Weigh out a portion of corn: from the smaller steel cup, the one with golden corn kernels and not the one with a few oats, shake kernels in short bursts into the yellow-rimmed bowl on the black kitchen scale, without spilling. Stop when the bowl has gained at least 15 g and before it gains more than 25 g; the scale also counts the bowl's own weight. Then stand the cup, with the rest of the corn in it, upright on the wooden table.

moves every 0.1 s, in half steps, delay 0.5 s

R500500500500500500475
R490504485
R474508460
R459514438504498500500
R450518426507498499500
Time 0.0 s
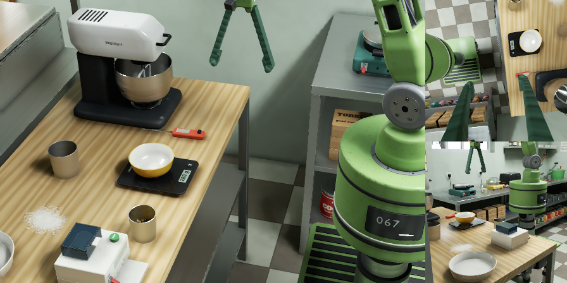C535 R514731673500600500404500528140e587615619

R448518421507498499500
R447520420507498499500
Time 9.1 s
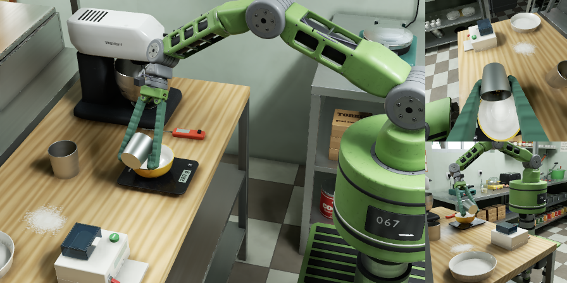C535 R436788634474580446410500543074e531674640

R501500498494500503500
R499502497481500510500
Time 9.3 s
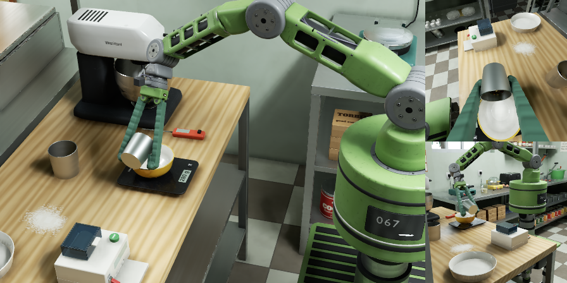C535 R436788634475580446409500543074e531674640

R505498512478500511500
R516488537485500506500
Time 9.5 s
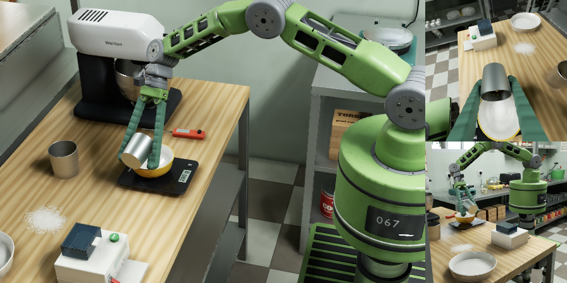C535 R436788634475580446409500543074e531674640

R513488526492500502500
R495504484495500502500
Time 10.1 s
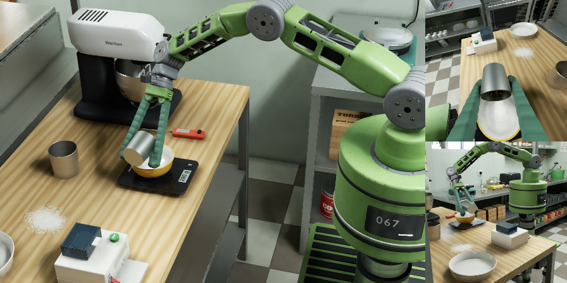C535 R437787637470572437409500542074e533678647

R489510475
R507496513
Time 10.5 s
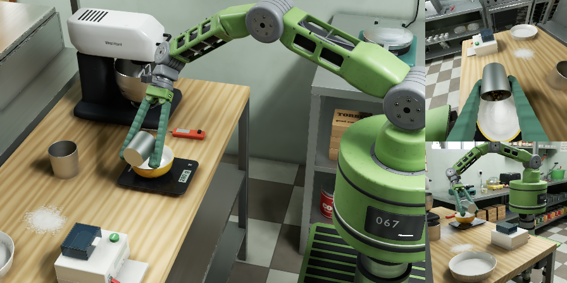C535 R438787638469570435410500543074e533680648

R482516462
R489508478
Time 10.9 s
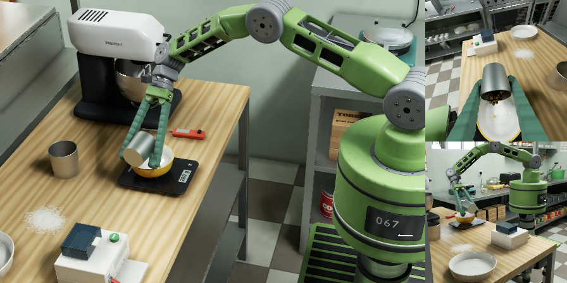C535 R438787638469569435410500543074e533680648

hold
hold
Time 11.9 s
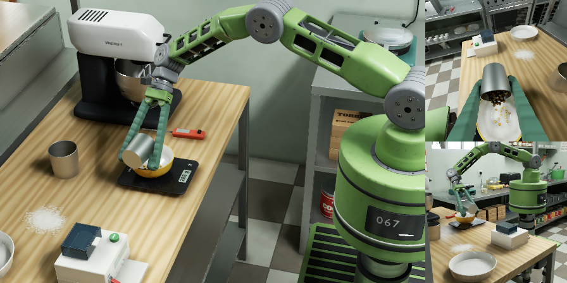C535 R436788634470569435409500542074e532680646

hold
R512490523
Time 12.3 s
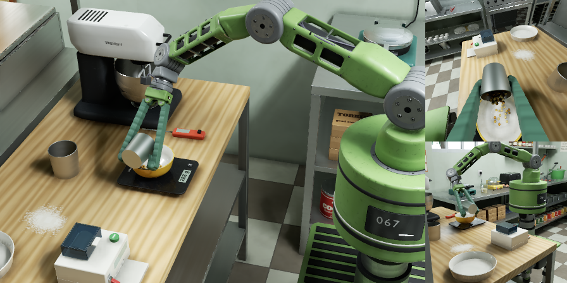C535 R436788634470569435409500542074e532680646

R487512474
R494506490
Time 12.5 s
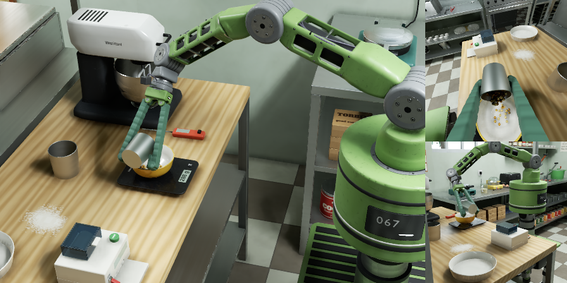C535 R436788634470569435409500542074e532680646

R513488526
R508492511
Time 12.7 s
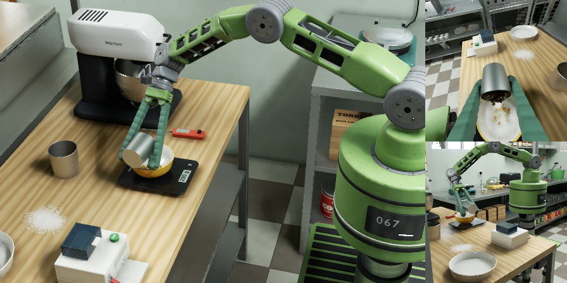C535 R437788636470570435409500542074e533680647

R487512470
R483516465
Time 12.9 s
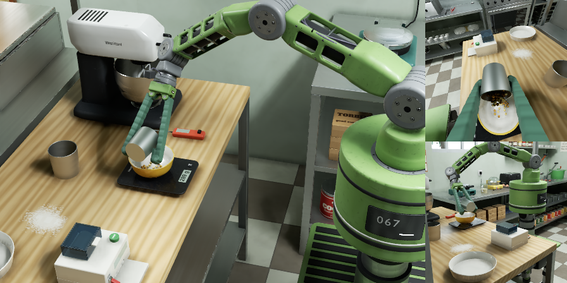C535 R438786638469569435409500542074e533680648

hold
hold
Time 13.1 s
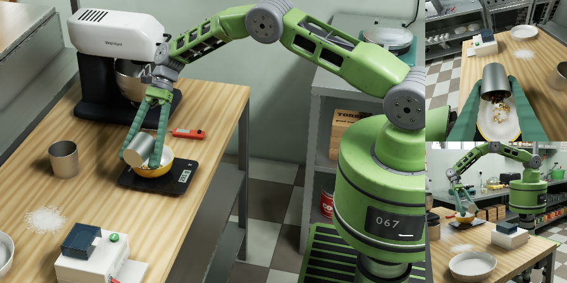C535 R437787637470570435409500542074e533680648

hold
hold
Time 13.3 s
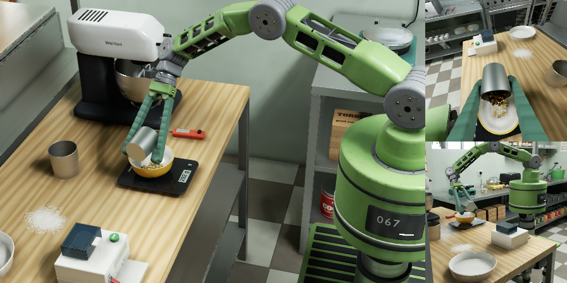C535 R438786638469569435409500543074e533680648

hold
R500498500
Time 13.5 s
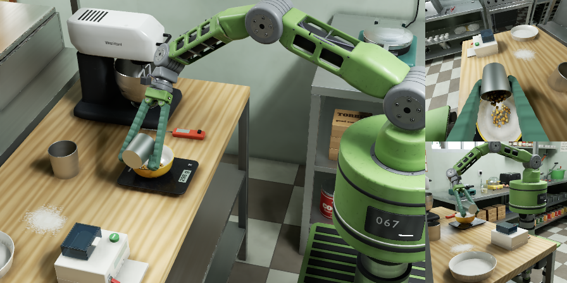C535 R436789633470570435409500542074e532680646

hold
hold
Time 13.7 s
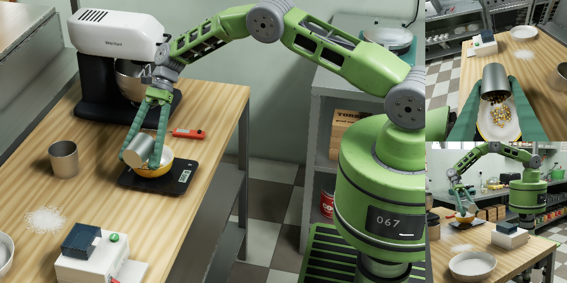C535 R436788634469569435409500542074e532680646

hold
hold
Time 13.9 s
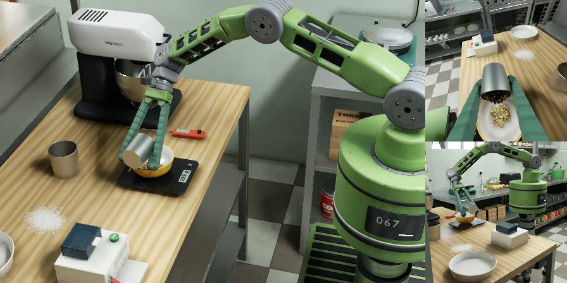C535 R436788634470569435409500542074e532680646

R500500500503500499500
R500498500509500496500
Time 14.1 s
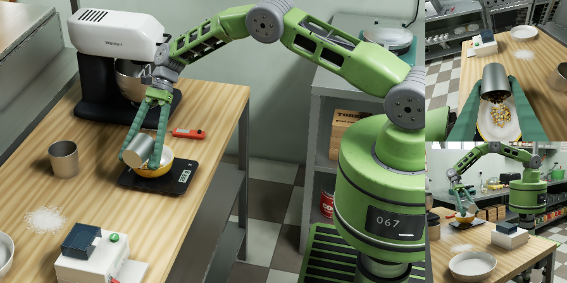C535 R436788634469569435409500542074e532680646

R502494501516500493500
R502494501525500489500
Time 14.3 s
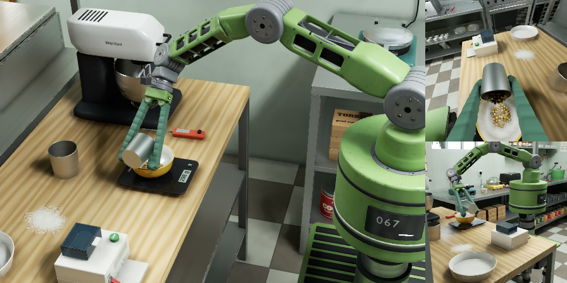C535 R436788634470569435409500542074e532680646

R502492501528498486500
R503490502532496484500
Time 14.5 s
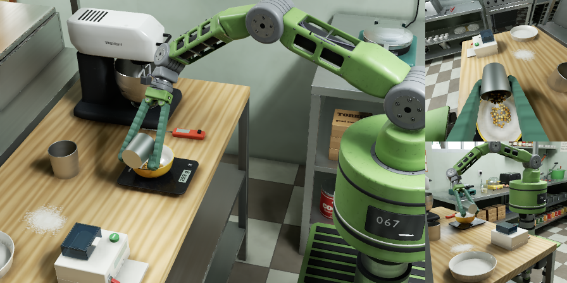C535 R436788634470569435409500542074e532680646

R504488500534494485500
R507486492533492486500
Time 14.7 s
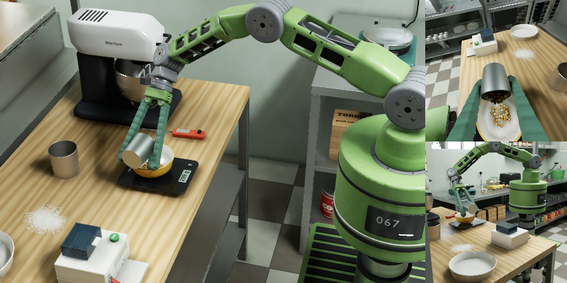C535 R436788634470571437409500542074e532679645

R507488483533490486500
R507490474533490486500
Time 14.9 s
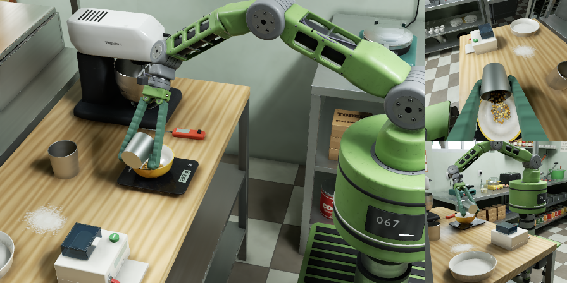C535 R436787634474580445409500542074e531673639

R507490467532490488500
R509492459534488489500
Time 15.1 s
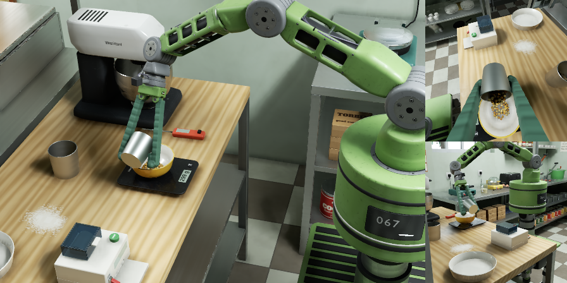C535 R436787634479585452409500541074e531671637

R509494455534488489500
R508498449533490491500
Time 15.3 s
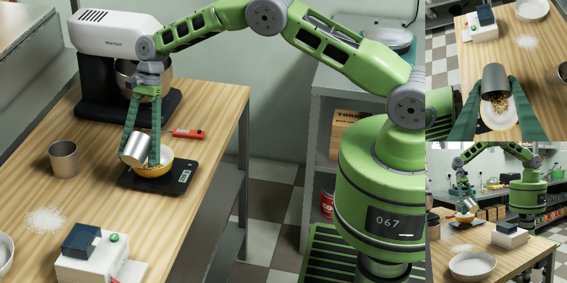C535 R437785633486593465407500538074e530666628

R509498448533490491500
R510498446533490491500
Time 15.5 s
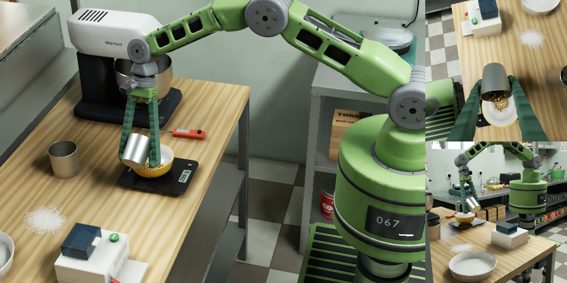C535 R438784630492597477406500534074e529664621

R508500445533490491500
R507504447533488494500
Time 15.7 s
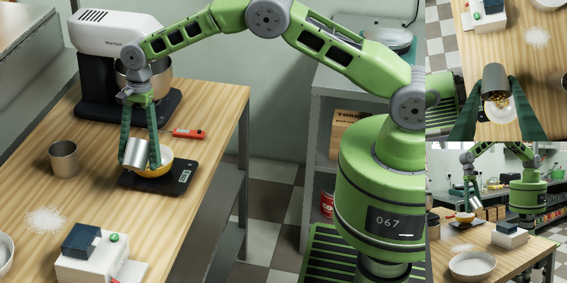C535 R439783626495599486405500531074e528662617

R506506448533488494500
R508514449533490494500
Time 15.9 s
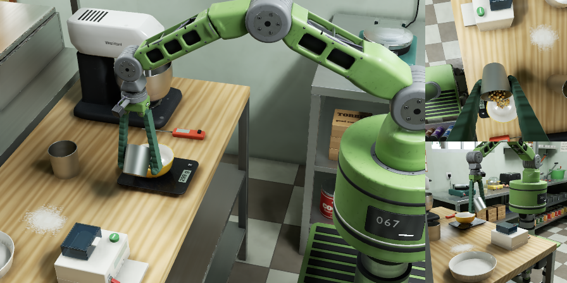C535 R440783619500600501403500526074e527661605

R507522456532490495500
R505528462532490495500
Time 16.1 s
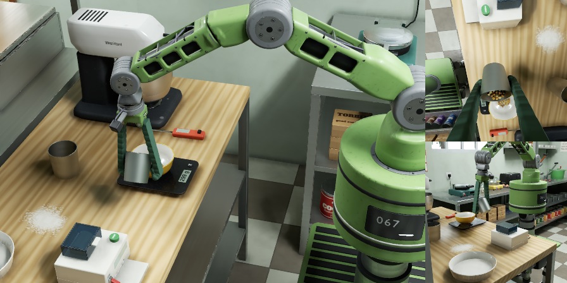C535 R441783615502599511403500523074e527661601

R507534467534490496500
R503542474533492498500
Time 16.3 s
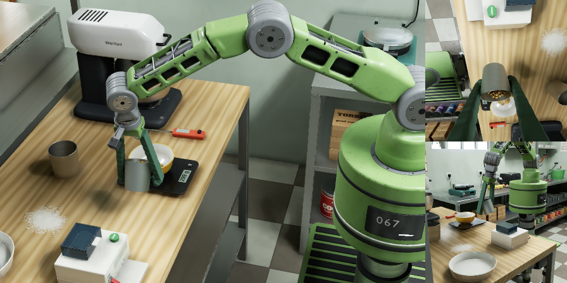C535 R442783608505596527402500518074e525665588

R501548482531492499500
R500556491521494500500
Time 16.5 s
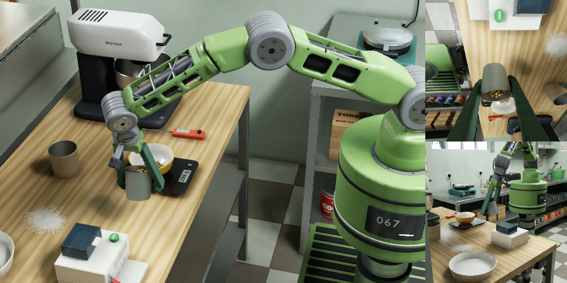C535 R442785602506592539401500514074e524669580

R500560496509498500500
R501550498502500501500
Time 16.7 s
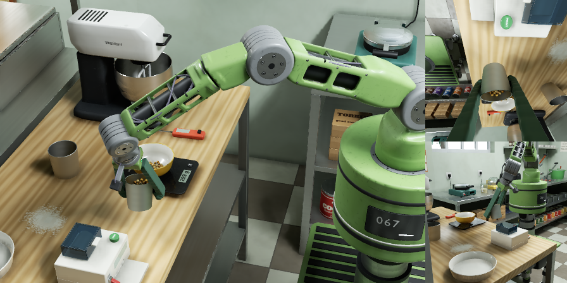C535 R443788599506588548401501511074e523673576

R501534498
R501518498
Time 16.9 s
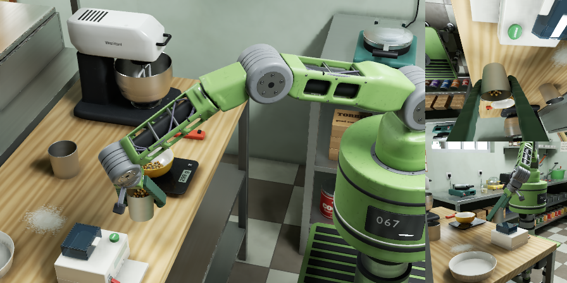C535 R443792596505581559400501508074e522681569

R500508500
hold
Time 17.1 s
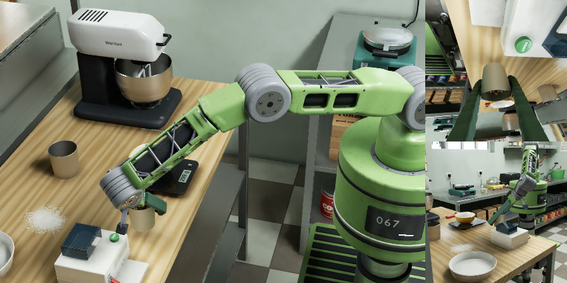C535 R443800595504574567400500506074e520693565

R500500500
hold
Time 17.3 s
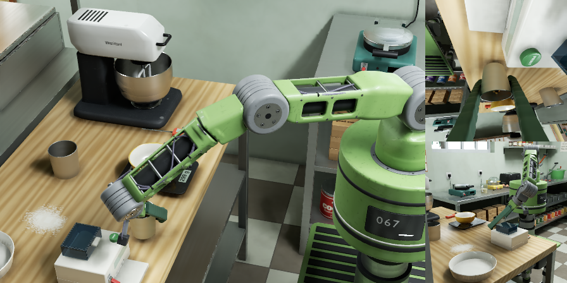C535 R443805595504574567400500506074e520696564

hold
hold
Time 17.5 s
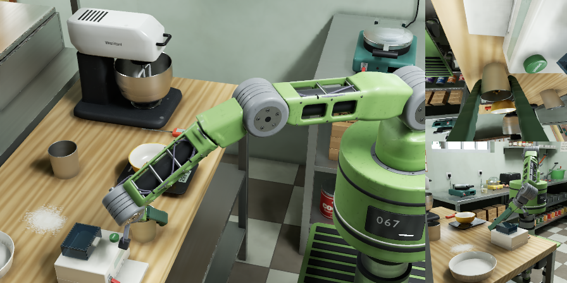C535 R443807594504574567400500506074e519697564

hold
hold
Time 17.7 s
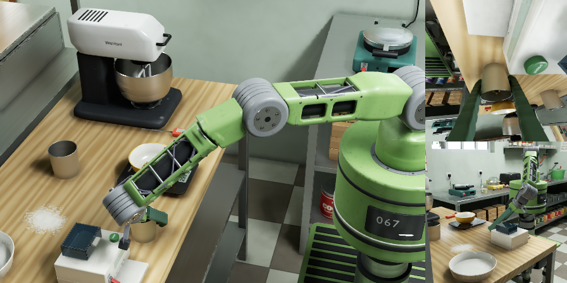C535 R443807595504574567400500506074e519697564

hold
hold
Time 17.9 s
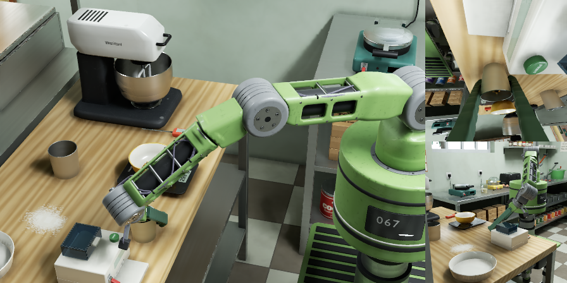C535 R443807594504574567400500506074e519697564

R498500499500500500524
hold
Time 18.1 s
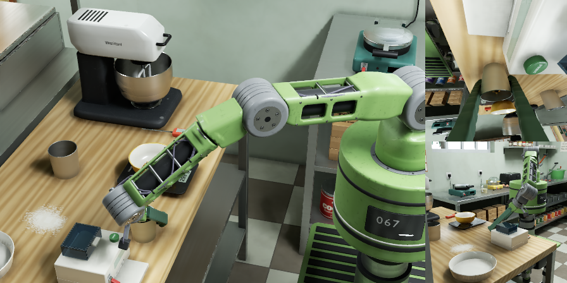C535 R443807595504574567400500506074e519697564

R501500498
hold
hold
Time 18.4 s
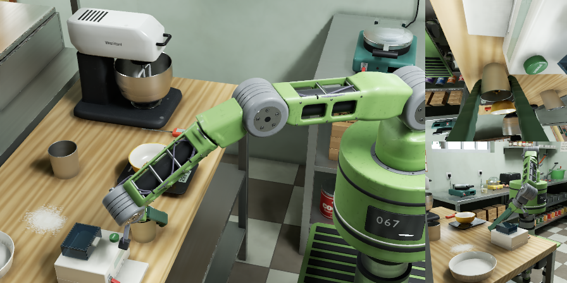C535 R443807595504574567400500506074e519697564

hold
hold
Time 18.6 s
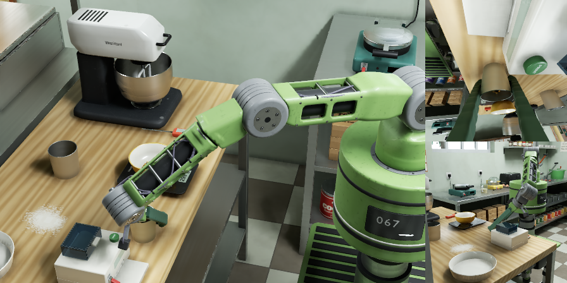C535 R443807594504574567400500506074e519697564

hold
R500490491500500500527
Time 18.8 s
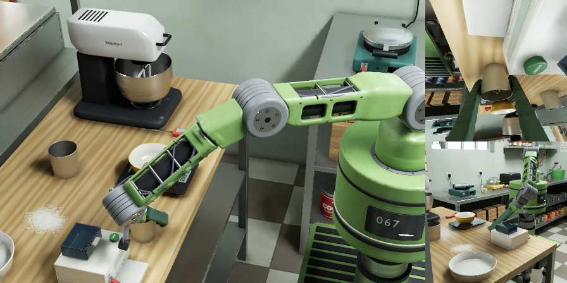C535 R443807594504574567400500506082e519697564

R498470476
R496446461
